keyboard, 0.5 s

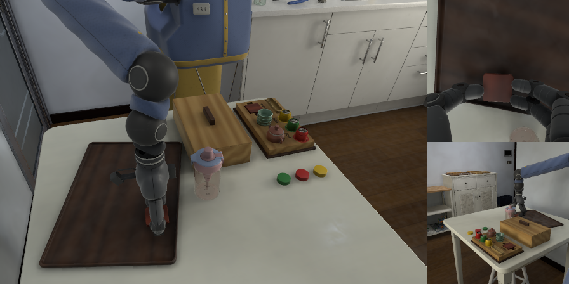R -115 613 482, 0 100 0, -21 0 98, 45, tips 0 -35 159, 15 32 160, -15 32 160. Camera 636, 2 62 78, 100 -3 0

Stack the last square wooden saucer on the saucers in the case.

> d12 r95 w20 q3 x15 index 0 -1 -1 middle 0 -1 0
